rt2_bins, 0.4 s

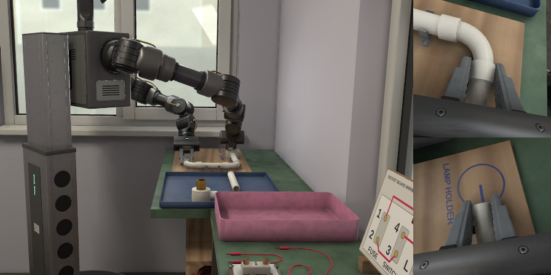R 712 -139 32, 47 54 -70, 76 -65 0, 23. L 367 -222 30, -48 -58 -66, -77 64 0, 29. Base. Camera -789 -1567 437, 68 72 -17, 73 -68 2

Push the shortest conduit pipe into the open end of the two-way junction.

0 124 123 126 128 128 128 255 133 132 125 128 127 135 255 128 128 128
